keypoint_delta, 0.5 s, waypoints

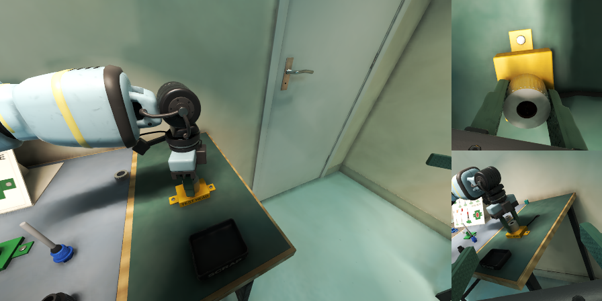R 325 143 149, -85 7 53, 53 19 83, 110. L -89 292 276, -1 100 0, -7 0 100, 40. Base. Camera 330, 0 56 83, 100 0 0

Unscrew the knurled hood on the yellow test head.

R500500500 L500498500529500509471500493 B500500500
